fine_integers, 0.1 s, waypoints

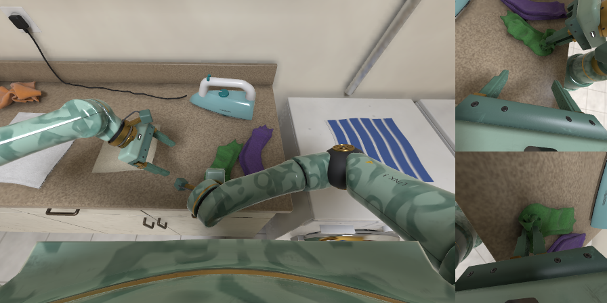R 324 31 922, 55 -2 -84, 84 -4 55, 9. L 373 177 997, 0 -57 -82, -100 1 -1, 89. Base. Head 0 58. Camera 105 0 1460, 53 0 -85, 0 -100 0
32391,3113,92244,19299,18516,5577,891,37315,17708,99729,18657,-18883,5931,8933,0,0,0,-5,10132

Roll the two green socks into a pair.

32885,3002,94114,20396,19128,4345,520,37304,17696,99723,18720,-18942,5862,8933,2,-52,1,-68,10116
